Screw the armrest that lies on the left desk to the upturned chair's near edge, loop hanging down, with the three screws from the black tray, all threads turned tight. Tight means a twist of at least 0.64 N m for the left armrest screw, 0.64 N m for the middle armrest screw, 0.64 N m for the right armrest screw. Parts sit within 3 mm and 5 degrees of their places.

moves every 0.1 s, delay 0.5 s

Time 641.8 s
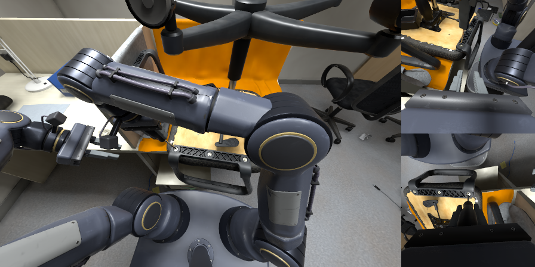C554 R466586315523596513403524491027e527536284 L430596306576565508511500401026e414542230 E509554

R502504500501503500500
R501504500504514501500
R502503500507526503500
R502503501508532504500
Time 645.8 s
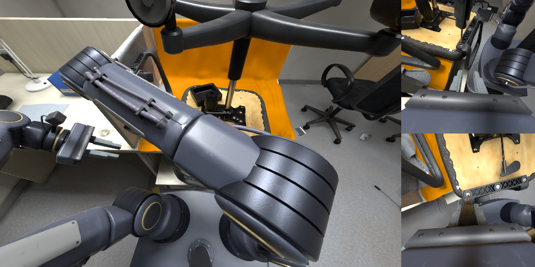C554 R465586316523596514593482469027e516534263 L430595306576565508511500401026e414542230 E509554

R504511503499501500500
R504512503500505501500
R504512503501509501500
R503512502502512501500
R504512503502513502500
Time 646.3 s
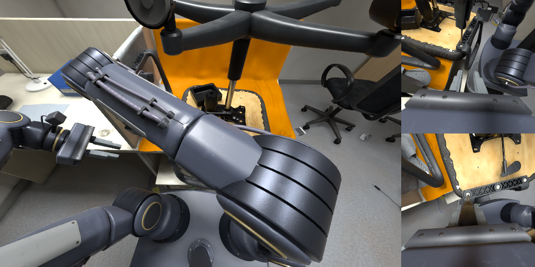C554 R466586317523596515593483469027e516533263 L430595306576565508511500401026e414542230 E509554

R504512503502513502500
R504512502502512502500
R504512502502509501500
hold
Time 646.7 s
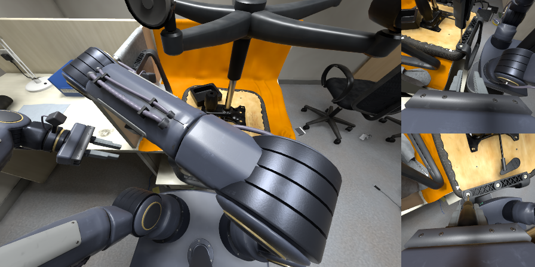C554 R466586317523596514590485460027e516534263 L430596306576565508511500401026e414542230 E509554

hold
R503512503500506500500
R504512503501509501500
R503512503501510501500
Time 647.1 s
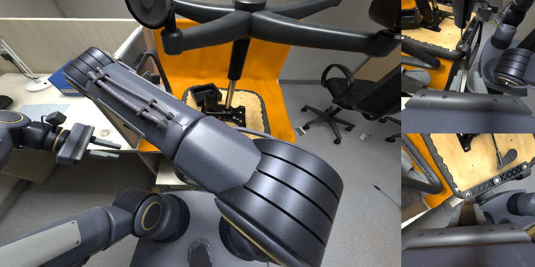C554 R466586317522596515585488448027e516533261 L430595306576565508511500401026e414542230 E509554

R503512503501510501500
R504512503501508501500
hold
hold
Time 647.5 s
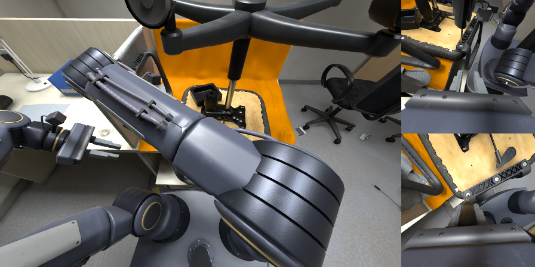C554 R466586317523596515582489444027e515533261 L430595306576565508511500401026e414542230 E509554

hold
R501499501500502500500
R499488500500499500500 L502499501
R501483499503491501500 L508498502501501501500
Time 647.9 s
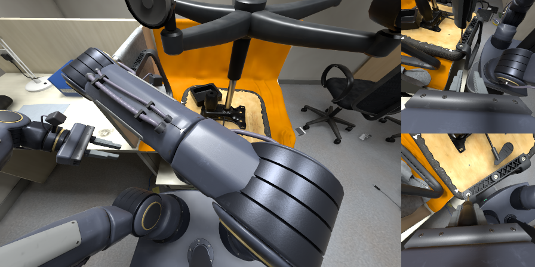C554 R466586317522596515579491439027e515533261 L430595306576565508511500401026e414542230 E509554

R503487499507482501500 L516497503502501501500
R507493499511475500500 L524496505503502501500
R509496501513472499500 L530496507504503502500
R510497500514472498500 L534495508505503502500
R511498500514473498500 L537494509505503502500
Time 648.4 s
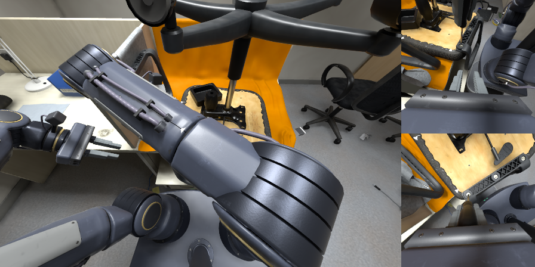C554 R466583316522596515580491441027e516533260 L431595306576565508511500401026e415542229 E509554

R513498502512477500500 L539494509505503503500
R516499503510481503500 L539494510505503503500e494501504
R519500503508485506500 L538494510505503502500
R523502502507488510500 L540494510506504502500
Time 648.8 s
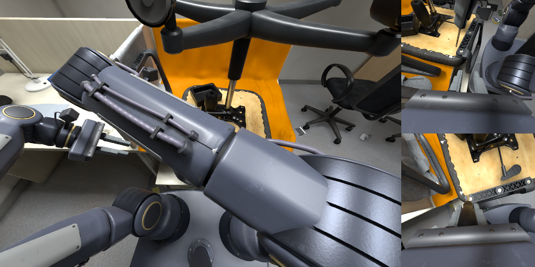C554 R469580317513592538596498473027e529528252 L442594309574566508507505400026e415543228 E509554

R527503503503491514500 L540494510506504502500
R528504502500494516500 L539494510505503502500
R529505503497496518500 L539494510505503503500
R531505504494496520500 L538494509505504503500
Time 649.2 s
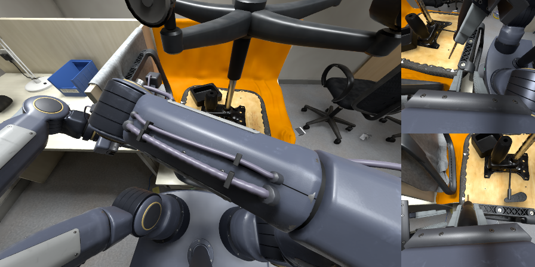C554 R474580318496583555600501506027e548525248 L458591313572569510502513401026e413543230 E509554

R533505504493496521500 L538494510505504502500
R532504504492496520500 L537494510505503502500
R532505503492496520500 L534494508505503502500
R531503503491496519500e540524495 L530495507504503502500
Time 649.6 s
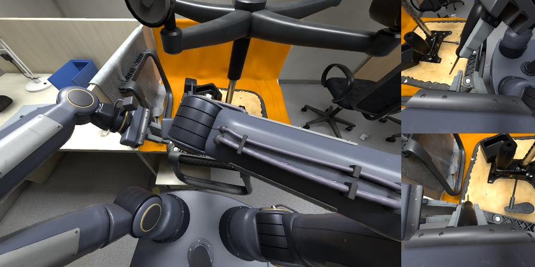C554 R485582319471577556596522519027e572528246 L475589317570571511495520402026e412540237 E509554

R531503503491495518500 L523496505503502501500
R527503502492495515500 L516497504502501501500
R522503502493496512500 L508498502
R514502500495498508500
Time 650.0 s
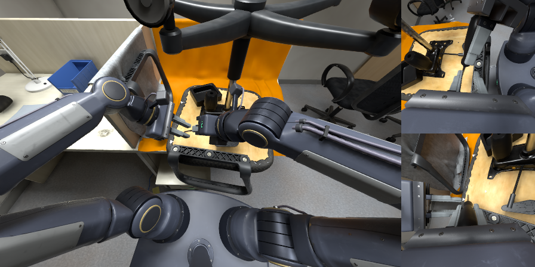C554 R499584321445570546583552520027e593537242 L491586322568573513489527404026e413536248 E509554

R506501499498499504500
hold
L500500499
hold
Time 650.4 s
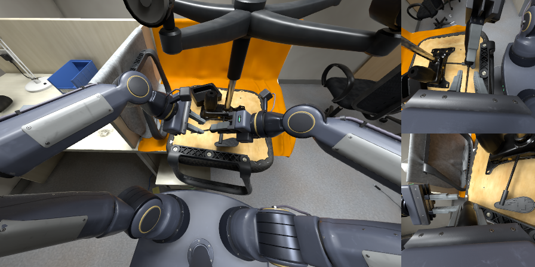C554 R512585322425557533564575517027e607548243 L500585324566574514485530406026e415534254 E509554

hold
hold
R499499500 L499500499
L498500499
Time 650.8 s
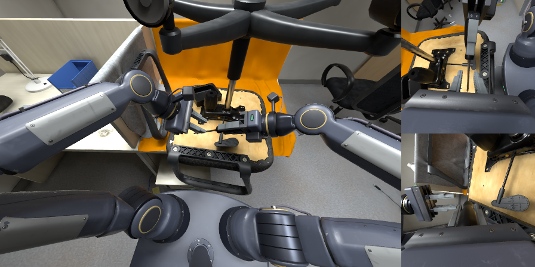C554 R515586322421554530560578516027e610550244 L501585324566574514486531406026e415534254 E509554

R499499499
hold
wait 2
L504505500
L508510500500501500500
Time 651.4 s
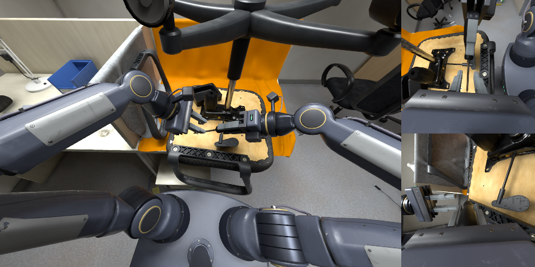C554 R514586322421554530560578516027e610550244 L500585324566574514486531406026e415534253 E509554

L511514500
L512514501
L510512501500500499500
L508509501
L504505500
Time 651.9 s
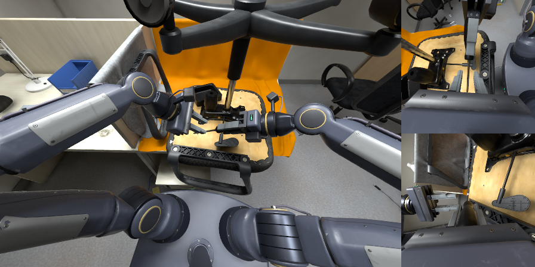C554 R514586322421554530560578516027e610550244 L502587324566574513485530406026e415533255 E509554

hold
hold
L499499500500500500474
hold
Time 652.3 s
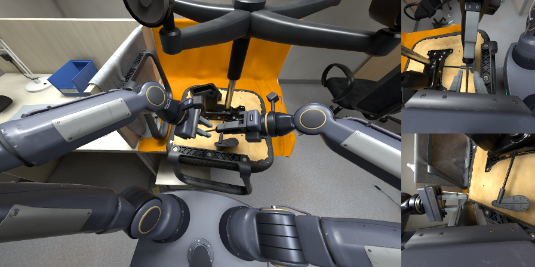C554 R514586322421554530560578516027e610550244 L507593325567573513485530406026e417532260 E509554

hold
hold
hold
hold
L500500498
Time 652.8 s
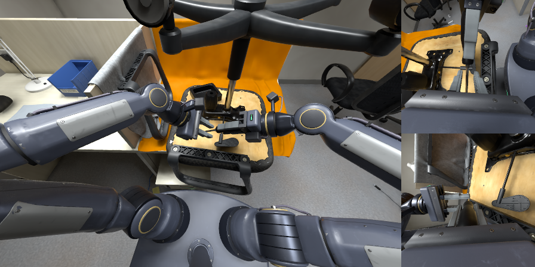C554 R514586322421554530560578516027e610550244 L507593325567573513485530406026e417532260 E509554

hold
hold
R500499500499499500521
hold
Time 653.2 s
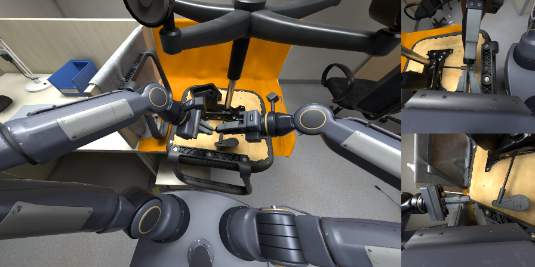C554 R514586322421554530560578516027e610550243 L507593325567573513486530406006e417532260 E509554

hold
R500499500
hold
L500499499501501500500
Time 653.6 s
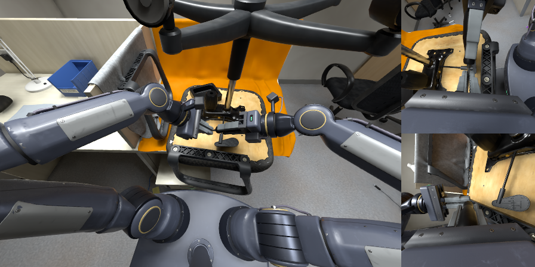C554 R514586322421554530560578516027e610550244 L507593325567573513487529405006e417532260 E509554

hold
hold
R504497498
R512491495
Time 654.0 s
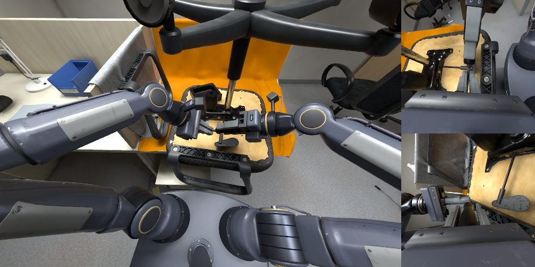C554 R514586322421554530560579516048e610550244 L507593325567573513485530406005e417532260 E509554

R521484491
R529479488
R533478487
R533478487499501500500e511519481
R529485491491507502512e504511483 L497501501500500502500
